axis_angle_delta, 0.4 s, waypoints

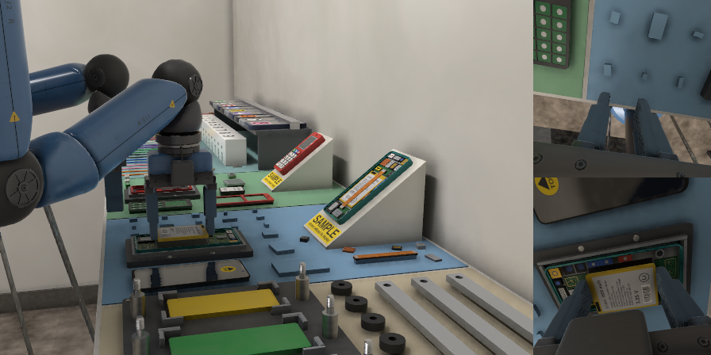R 292 0 33, 0 0 -100, -100 -2 0, 77. L 186 162 39, 0 0 -100, 1 -100 0, 30. Base. Camera 224 -891 314, 22 95 -22, 97 -23 0

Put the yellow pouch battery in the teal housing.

right position: 0.0 0.0 -1.2; gripper: 7.1
left position: 0.0 0.0 0.0
base: 0.0 0.0 0.0
